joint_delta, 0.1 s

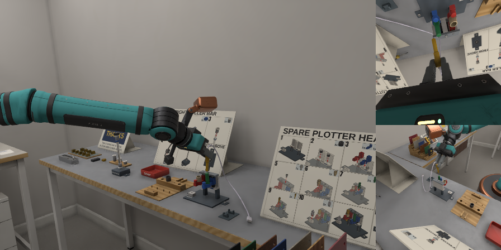R joints 22 6 98 47 42 -64, 835 -189 184, 75 23 -62, -29 96 0, 14. Camera 286 -1141 491, 45 88 -18, 88 -46 -8

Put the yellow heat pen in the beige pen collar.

R480471558632444398486
